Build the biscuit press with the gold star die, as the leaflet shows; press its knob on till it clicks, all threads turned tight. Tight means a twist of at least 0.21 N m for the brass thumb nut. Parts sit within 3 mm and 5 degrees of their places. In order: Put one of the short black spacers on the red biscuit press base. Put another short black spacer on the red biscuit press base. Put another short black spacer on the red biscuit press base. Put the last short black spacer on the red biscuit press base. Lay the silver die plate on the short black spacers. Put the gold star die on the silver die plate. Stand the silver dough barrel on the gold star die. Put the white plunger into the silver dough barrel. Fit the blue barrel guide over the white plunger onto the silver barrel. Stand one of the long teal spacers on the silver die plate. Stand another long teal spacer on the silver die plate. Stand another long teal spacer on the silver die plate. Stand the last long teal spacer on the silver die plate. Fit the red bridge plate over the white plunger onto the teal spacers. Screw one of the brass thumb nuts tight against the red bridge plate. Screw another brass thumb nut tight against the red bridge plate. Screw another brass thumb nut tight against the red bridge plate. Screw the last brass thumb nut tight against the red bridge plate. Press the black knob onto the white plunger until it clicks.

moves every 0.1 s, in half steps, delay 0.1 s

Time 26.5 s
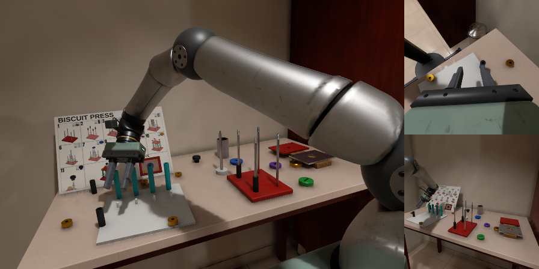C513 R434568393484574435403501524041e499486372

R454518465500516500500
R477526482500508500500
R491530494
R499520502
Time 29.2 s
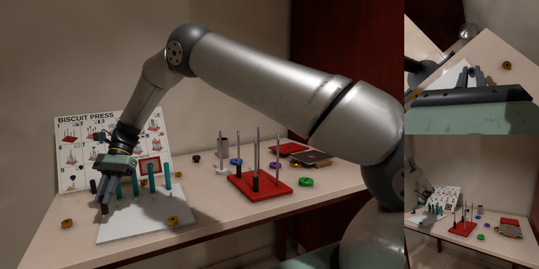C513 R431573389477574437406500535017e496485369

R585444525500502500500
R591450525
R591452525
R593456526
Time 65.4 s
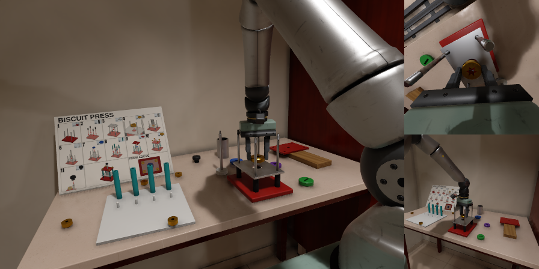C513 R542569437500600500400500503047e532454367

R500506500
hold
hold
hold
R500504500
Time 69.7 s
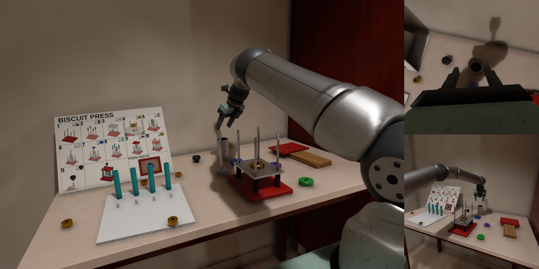C513 R520558514467584544581501558060e533494398

R497540529506516500500
R500536511503506499500
R499520502
hold
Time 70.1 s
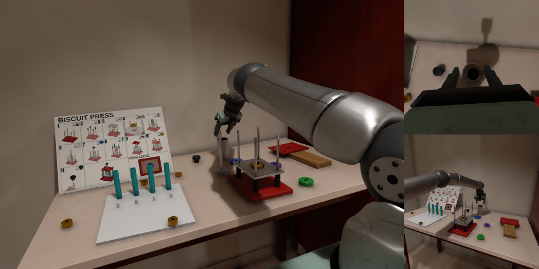C513 R519566519472582550587500550060e532503400

R500500500
hold
hold
R500518500500500500519
R502534501
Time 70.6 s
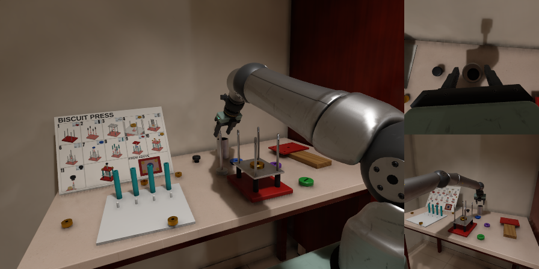C513 R519566519472582550587500550060e532503400

R502540501
R502534501
R500522500
hold
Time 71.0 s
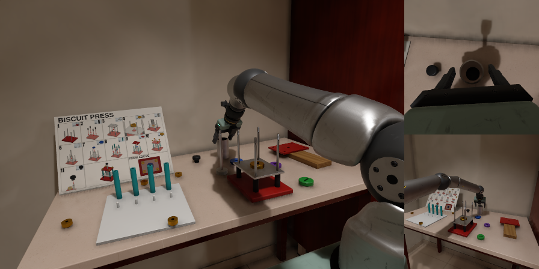C513 R519574519472582550587500550079e532507401

hold
R500500500500500500460
R500500500500500500460
R500500500500500500460
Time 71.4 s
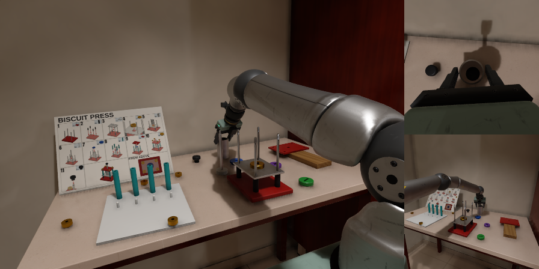C513 R519574519472582550587500550056e532507401

R500500500500500500490
R500500500500500500490
R500500500500500500490
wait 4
R501482498
R501462492500498500500
R507444472500490500500e488446480
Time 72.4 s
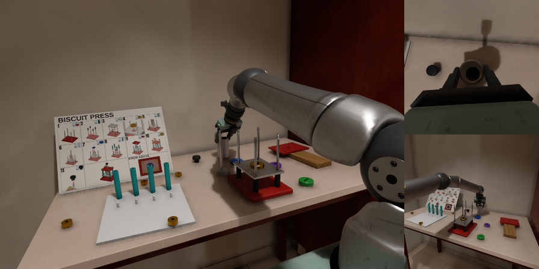C513 R519570518471582550587500550056e532504401

R512436453500480500500e488424471
R516428438500472500500
R518424427500466500500
R516424420498460499500
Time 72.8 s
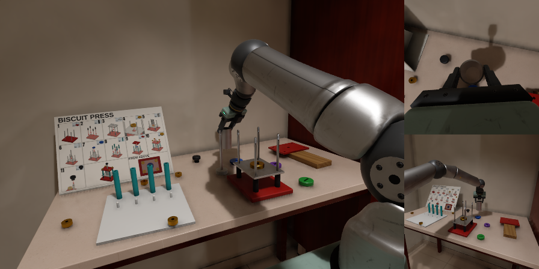C513 R522555506462582544575500566056e531485393

R517424419498458499500
R520426416498454499500
R521430414500450500500
R524432413499448502500
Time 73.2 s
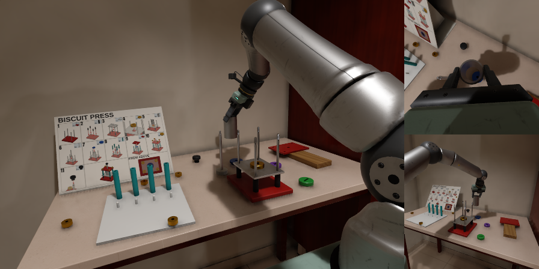C513 R526541490452582531553499585056e535472387

R525436409498448499500e525456469
R527440405498448499500
R526446401498448499500
R529456398498448499500
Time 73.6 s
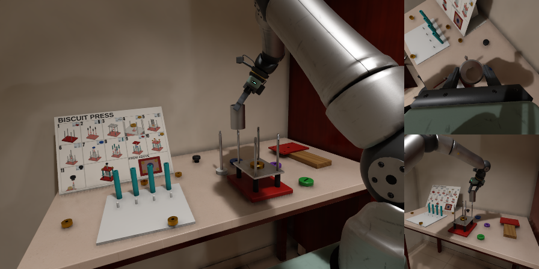C513 R532526467443582507512500599056e543459377

R530470396498450499500
R530496402498454499500
R529524410498460499500
R522556427498462499500e498496495
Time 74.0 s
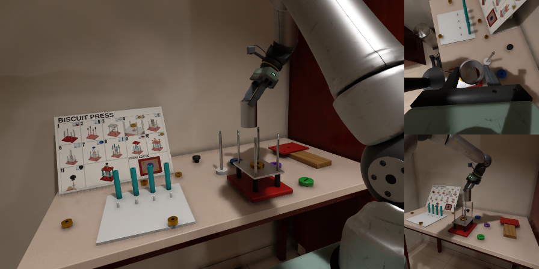C513 R537524447444582489481500598056e546452371

R517580445500464500500
R511594468500468500500
R509594482498474499500
R506576491498484499500
